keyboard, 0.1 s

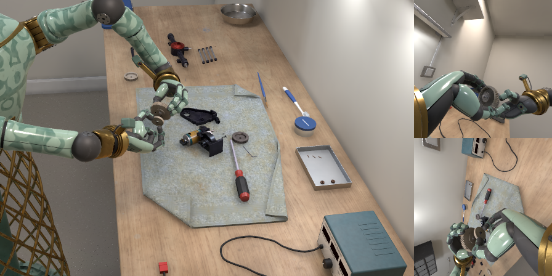R -75 652 905, 34 -19 92, 51 86 0, 11, tips 14 24 90, 14 58 92, 5 38 51. L -63 645 929, -32 22 -92, -80 46 39, 40, tips 11 -13 104, 20 -66 105, 6 -65 105. Camera 912, 3 61 79, 100 -5 0

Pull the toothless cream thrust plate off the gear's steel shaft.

R> a1 f1 s3 x11 thumb 0 -2 1 index 0 2 1 L> d1 r1 w3 x15 thumb 0 3 2 index -1 -2 1 middle 0 -2 1
